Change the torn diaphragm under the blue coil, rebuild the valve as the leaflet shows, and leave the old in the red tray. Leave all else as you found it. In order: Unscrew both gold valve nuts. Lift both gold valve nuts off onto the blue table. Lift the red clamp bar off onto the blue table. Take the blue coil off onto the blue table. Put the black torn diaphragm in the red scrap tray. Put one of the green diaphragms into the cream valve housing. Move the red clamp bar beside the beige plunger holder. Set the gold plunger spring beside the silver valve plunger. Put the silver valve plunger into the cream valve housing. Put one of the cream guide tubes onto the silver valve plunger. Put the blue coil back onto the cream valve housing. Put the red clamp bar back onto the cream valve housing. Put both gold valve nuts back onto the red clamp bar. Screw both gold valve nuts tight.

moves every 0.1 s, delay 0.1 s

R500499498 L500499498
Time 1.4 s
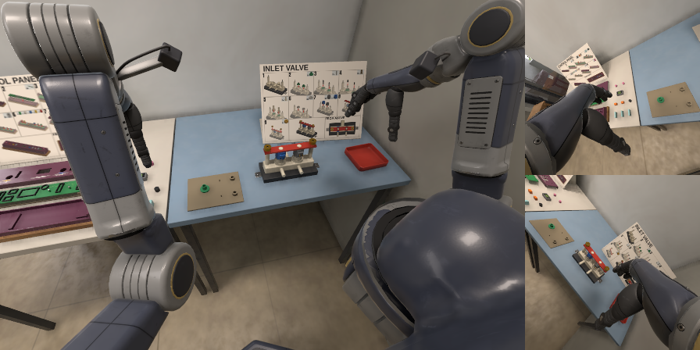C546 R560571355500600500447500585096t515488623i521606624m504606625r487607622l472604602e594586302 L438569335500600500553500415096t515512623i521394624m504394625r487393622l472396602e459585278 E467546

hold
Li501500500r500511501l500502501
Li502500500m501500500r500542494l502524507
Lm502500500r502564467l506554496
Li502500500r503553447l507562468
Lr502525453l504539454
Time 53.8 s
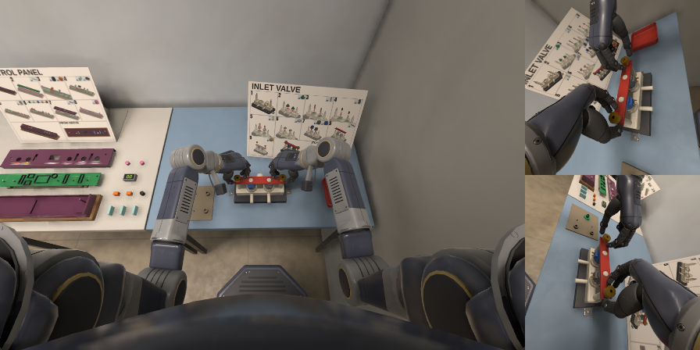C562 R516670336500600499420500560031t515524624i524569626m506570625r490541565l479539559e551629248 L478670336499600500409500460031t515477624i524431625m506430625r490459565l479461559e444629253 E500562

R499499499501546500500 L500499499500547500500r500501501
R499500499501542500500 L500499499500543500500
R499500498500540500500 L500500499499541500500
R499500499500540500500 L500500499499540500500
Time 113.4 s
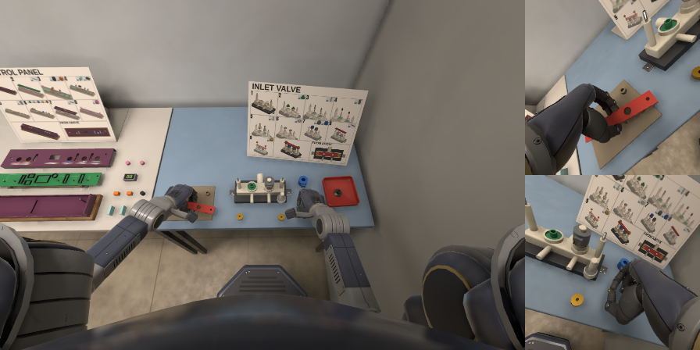C562 R532689317484599504510498599000t518536606i519554608m507544568r490541561l479540555e546623213 L434692321501600500479500402022t514474624i524437625m505437625r490457556l478458551e397610230 E500562

R517494508499496482500
R517496509499497483500
R518497508498497483500
R518496508498496482500
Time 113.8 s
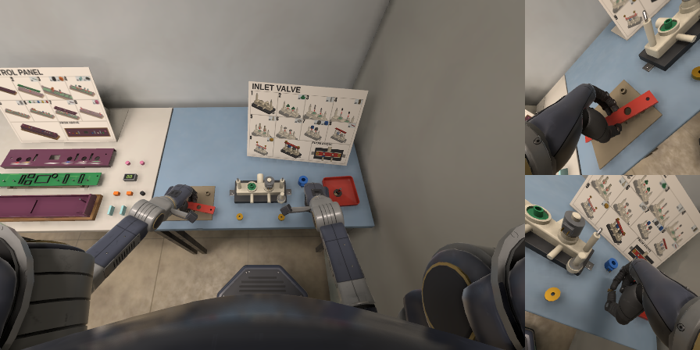C562 R541687320510599501504498600000t518536606i519554608m507544568r490541561l479540555e547625217 L434692320501600500479500402022t514474624i524437625m505437625r490457556l478458551e397610230 E500562

R517497508499496482500
R517497509500496482500
R517497509500496483500
R518498508499496483500
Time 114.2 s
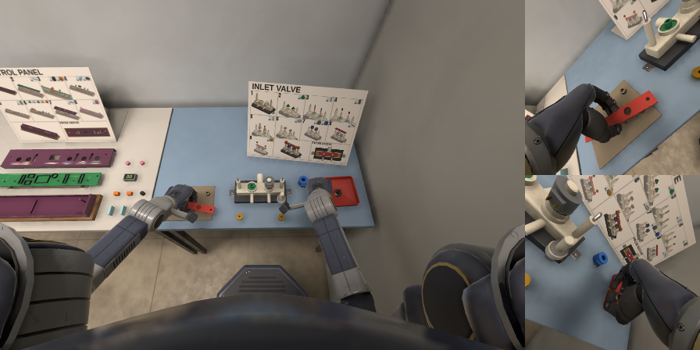C562 R550685325540592501497500600000t518536606i519554608m507544568r490541561l479540555e548627222 L434692320501600500479500402022t514474624i524437625m505437625r490457556l478458551e397610229 E500562

R518498508500496482500
R518498508501496482500
R518497509501496483500i501497499
R518498508501496483500
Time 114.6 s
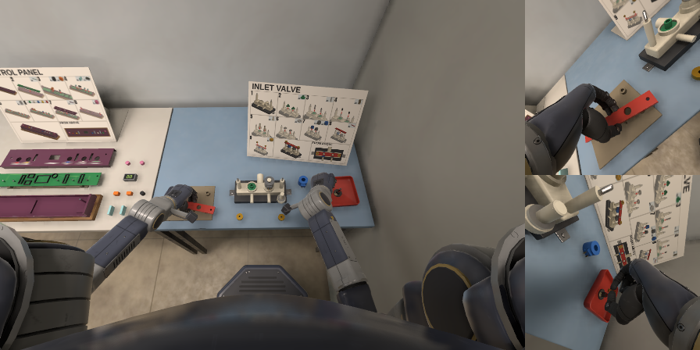C562 R558684328560580504492501600000t518536606i519554608m507544568r490541561l479540555e550628226 L434692320501600500479500402022t514474624i524437625m505437625r490457556l478458551e397610229 E500562

R518498508501496482500
R518498508501496482500
R518499507502496484500
R517501507502496485500 Lt503475492
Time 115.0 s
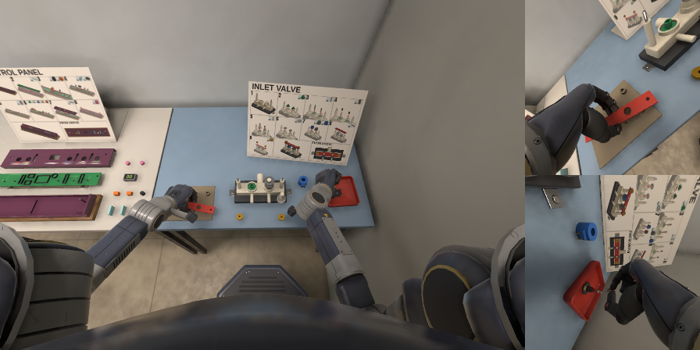C562 R567682332579561508487504599000t518536606i520553608m506544568r490541561l479540555e550628230 L434692320501600500479500402022t514474624i524437625m505437625r490457556l478458551e397610229 E500562

R515505505501497489500
R512508502501498493500
R510511500
R508511500
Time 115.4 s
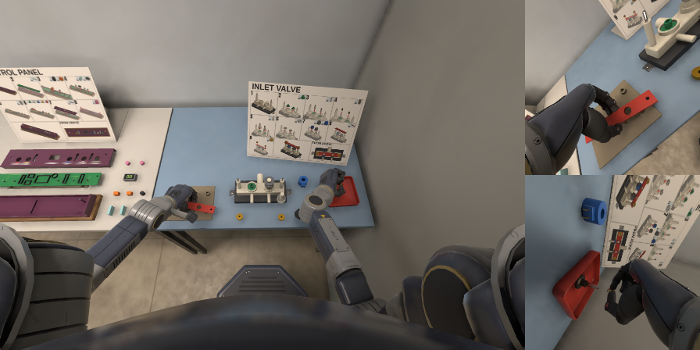C562 R573685335586549513483504599000t518536606i520553608m506544568r490541561l479540555e550628232 L434692320501600500479500402022t515474624i524437625m505437625r490457556l478458551e397610229 E500562

R505507499
hold
hold
hold
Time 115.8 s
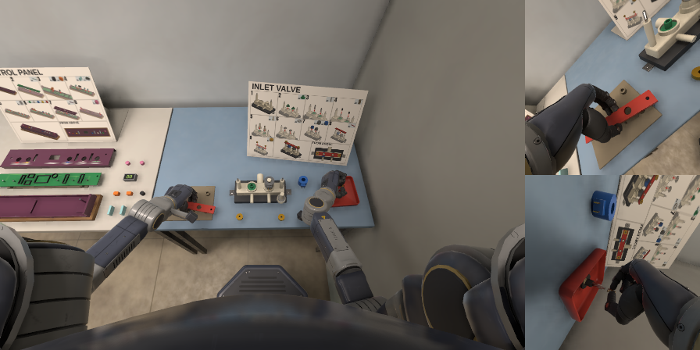C562 R575687335586549513483504599000t518536606i520553608m506544568r490541561l479540555e550629232 L434692320501600500479500402022t515474624i524437625m505437625r490457556l478458551e397610229 E500562

R500501499502500497500
R500502499503500495500
R499502499504500495500
R500502499503500496500
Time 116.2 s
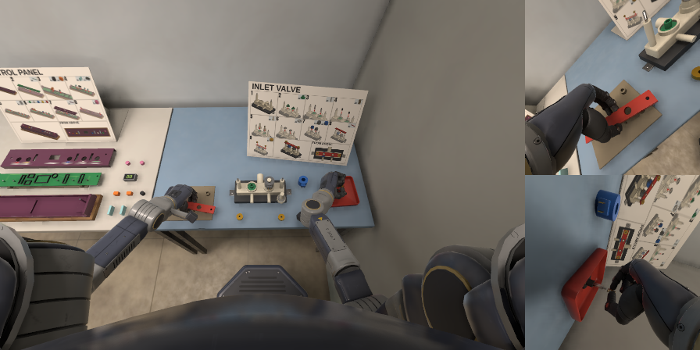C562 R574688335589543515484501599000t518536606i520553608m506544568r490541561l479540555e551629233 L434692320501600500479500402022t515474624i524437625m505437625r490457556l478458551e397610229 E500562

R500502499502500497500
R500502499
R501503499
R501503499
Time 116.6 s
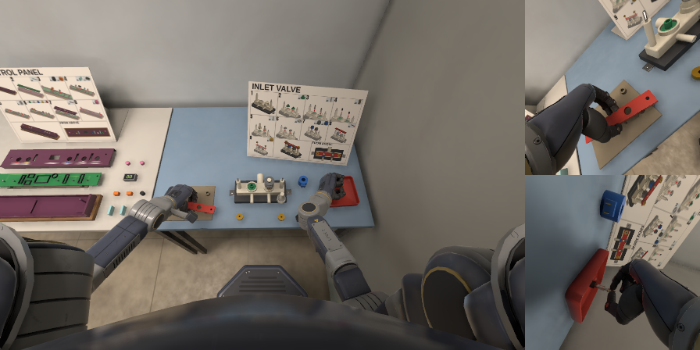C562 R574689335590541515484500599000t518536606i520553608m506544568r490541561l479540555e551629235 L434692320501600500479500402022t515474624i524437625m505437625r490457556l478458551e397610229 E500562

hold
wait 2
R500500499
R500501500t500501500
R501501500i500499500
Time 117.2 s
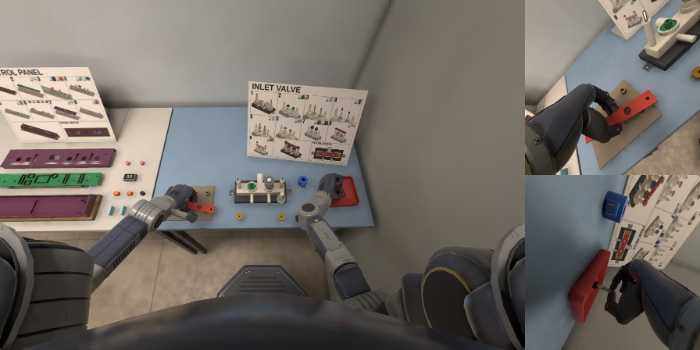C562 R574689335590541515484500599000t518535606i520553608m506544568r490541561l479540555e551629235 L434692320501600500479500402022t515474624i524437625m505437625r490457556l478458551e397610229 E500562

R501501499t500499500i500501500
Rt500498500i500503500
Rt500496501i500504500 Lt501475492m500513494
Rt500494500i499509500m500500501r500500501l500500501
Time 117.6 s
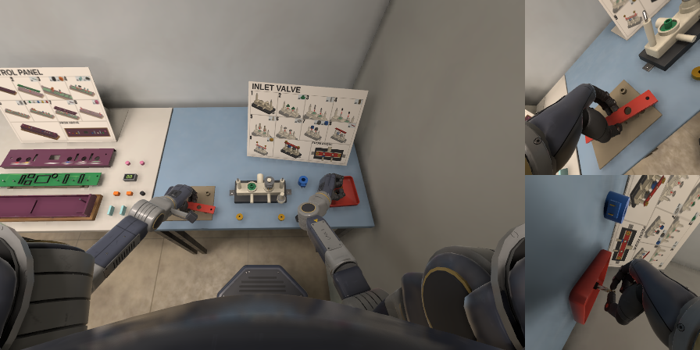C562 R574690335590541515484500599001t518534607i520556608m506544568r490541561l479540555e551629235 L434692320501600500479500402022t515474624i524437625m506437625r490457556l478458551e397610229 E500562

Rt500495501i499509500m500500503r500500502l500500502
Rt500497499m500500504r500499503
Ri499503500m500500504r500499503l500500502
Rm500500503r500500502l500500502
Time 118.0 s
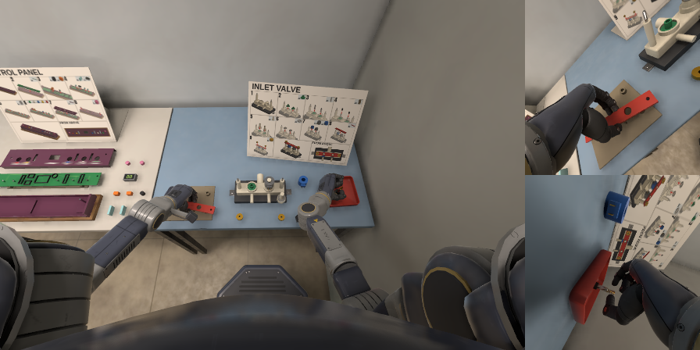C562 R574690335590541515484500599010t518529606i518565608m506543572r490540564l479540557e551629235 L434692320501600500479500402022t514474624i524437625m506437625r490457556l478458551e397610229 E500562

R501498499r500500502
R501493499
R501488499500500501500l500499501
R500488499500500502500
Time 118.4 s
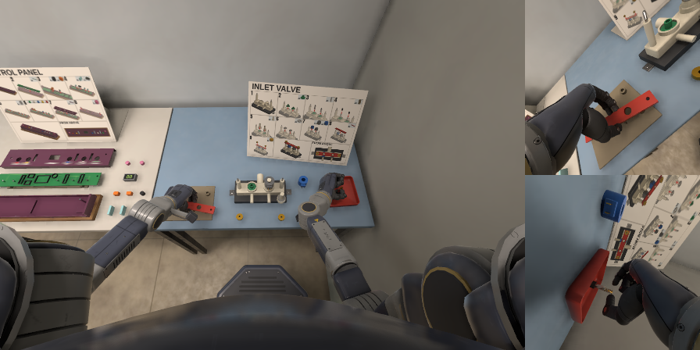C562 R574687335590541515483500599010t518529606i518565608m506543574r491540566l478540559e551629234 L434692320501600499479500402022t514474624i524437625m506437625r490457556l478458551e397610229 E500562

R501491499499500504500
R501492499498499509500
R502492499497498513500
R502492499496498515500
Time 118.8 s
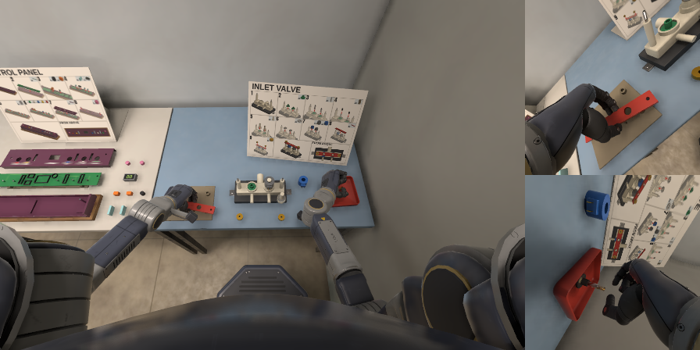C562 R574684335582555515482501598010t518529606i518565608m506543574r491540566l478539559e550628229 L434692320501600499479500402022t514474624i524437625m506437625r490457556l478458551e397610229 E500562

R502492499496498517500
R502492499496499517500
R502494499496499517500
R502496499496498517500
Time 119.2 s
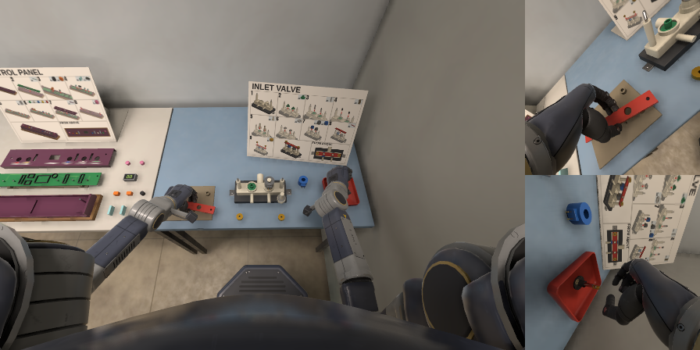C562 R574682335567573513480502598010t518529606i518565608m506543574r491540566l478539559e548628227 L434692320501600500479500402022t514474624i524437625m506437625r490457556l478458551e397610229 E500562

R502497499496498517500
R501498499496498518500
R501499499496498518500
R501500499496498517500
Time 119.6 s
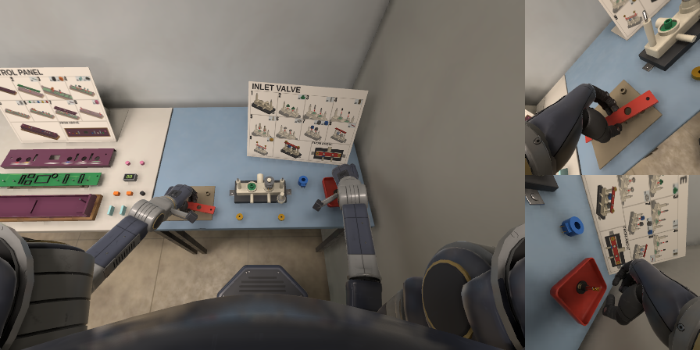C562 R574681334546588510476502597010t518529606i518565608m506543574r491540566l478539559e547628229 L434692320501600500479500402022t514474624i524437625m506437625r490457556l478458551e397610229 E500562

R501500499496498517500
R501501499496498518500
R501501499496498518500
R501501499496499517500
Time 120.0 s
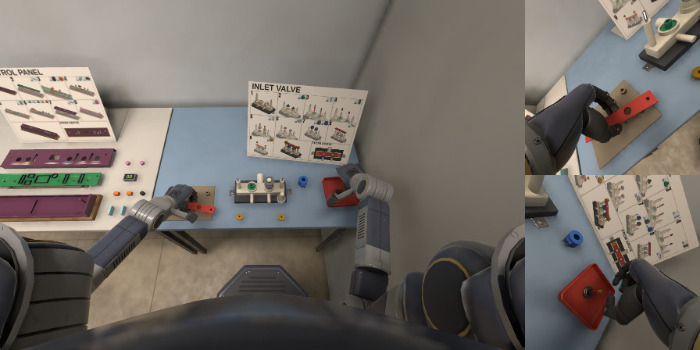C562 R573682334518598505473500596010t518529606i518565608m506543574r491540566l478539559e547629234 L434692320501600500479500402022t514474624i524437625m506437625r490457556l478458551e397610229 E500562

R501501499495499516500
R501501499496498513500
R501500499498499510500
R501500499499500505500
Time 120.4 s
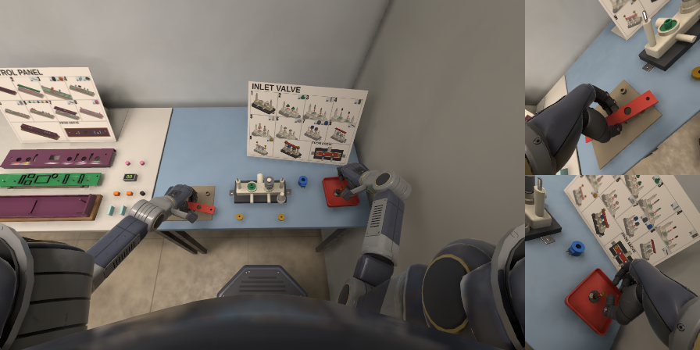C562 R573683334501600501471500596010t518529606i518565608m506543574r491540566l478539559e549629241 L433692320501600499479500402022t514474624i524437625m506437625r490457556l478458551e397610229 E500562

hold
hold
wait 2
Rt500500502i499501502
Rt501493509i498509510
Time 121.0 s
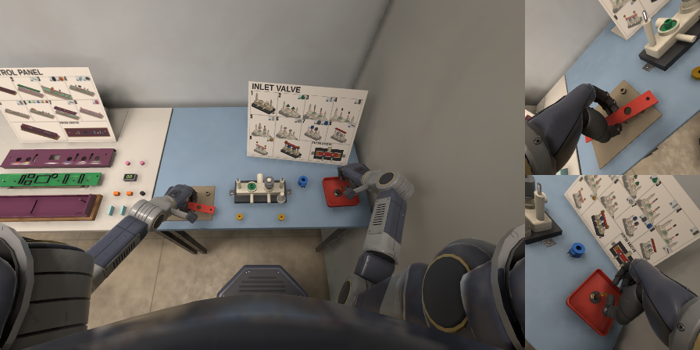C562 R573683334501600500471500596011t518529607i517565609m506543574r491540566l478539559e549629241 L433692320501600500479500402022t514474624i524437625m506437625r490457556l478458551e397610229 E500562

Rt501479517i497524517
Rt500468516i498533514
Rt498468509i500527506
Rt498479501i501517498
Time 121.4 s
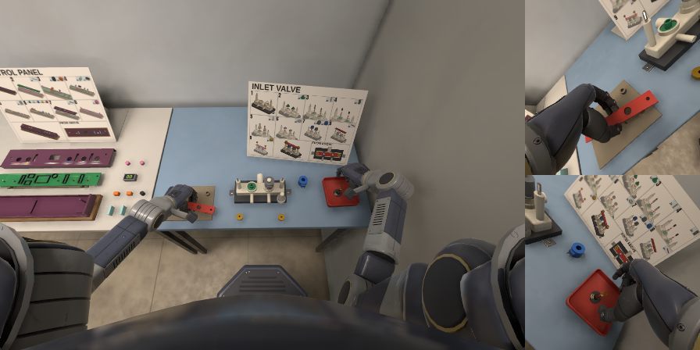C562 R573683334501600500471500596057t518499625i515599626m506543574r491540566l478539559e549629241 L434692320501600500479500402022t514474624i524437625m506437625r490457556l478458551e397610229 E500562

Rt497489498
hold
hold
Rt500508501i500497500 L508498498500501500500
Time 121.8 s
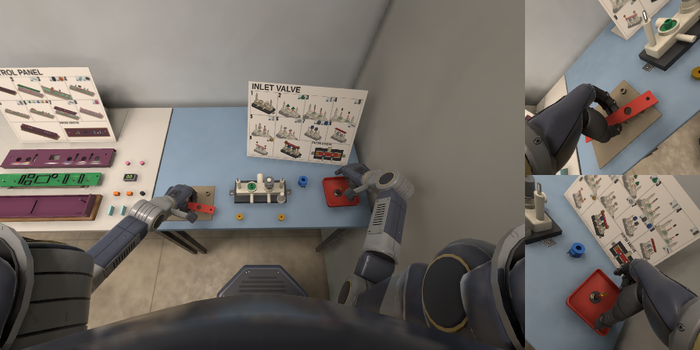C562 R573683334501600500471500596069t515488623i515601625m506543574r491540566l478539559e549629241 L434692320501600500479500402022t514474624i524437625m506437625r490457556l478458551e397610229 E500562

Rt500516501i500489500 L515497496
Rt500515501 L519497495501502501500
Rt500512500 L520497495501502501500
Rt500512500i500492499 L521497495500502500500t503475492
